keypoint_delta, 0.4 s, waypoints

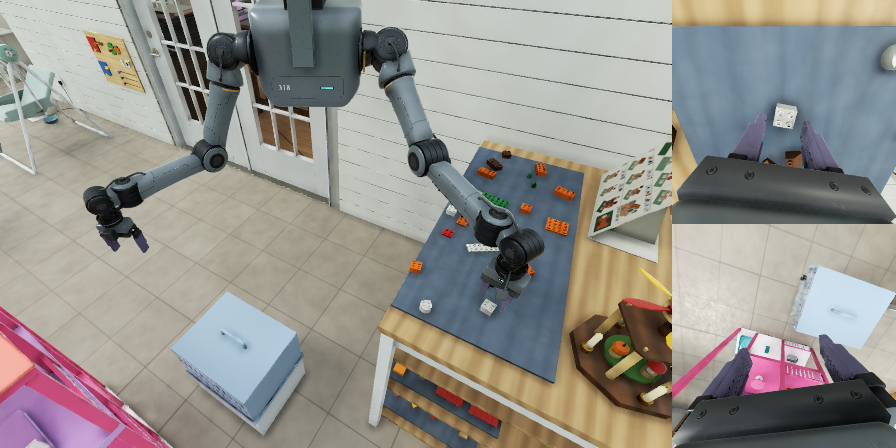R -725 840 769, 0 100 0, 100 0 -8, 94. L 401 778 503, 0 100 1, -74 0 67, 49. Base. Camera 1698, -2 70 72, 100 2 0

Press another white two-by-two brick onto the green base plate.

R500500500 L497512497501500501500500500 B500500500
